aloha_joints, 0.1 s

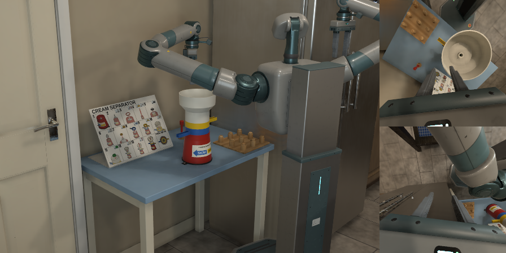R joints 51 135 2 131 154 -108 31, 133 -396 508, 0 0 -100, 0 100 0, 60. L joints 116 48 -89 115 -64 101 -51, 491 240 375, -2 0 -100, -86 50 2, 45. Torso joints 676. Base. Camera -1439 1389 883, 82 -48 -32, -51 -86 0
[2.024, 0.836, -1.551, 2.000, -1.125, 1.772, -0.887, 0.35, 0.890, 2.349, 0.039, 2.290, 2.689, -1.883, 0.541, 0.47, 0.676, 0.000, 0.000, 0.000]

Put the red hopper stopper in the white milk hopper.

[1.970, 0.735, -1.595, 1.822, -1.216, 1.740, -0.900, 0.35, 0.891, 2.349, 0.039, 2.289, 2.690, -1.885, 0.541, 0.47, 0.676, 0.000, 0.000, 0.000]
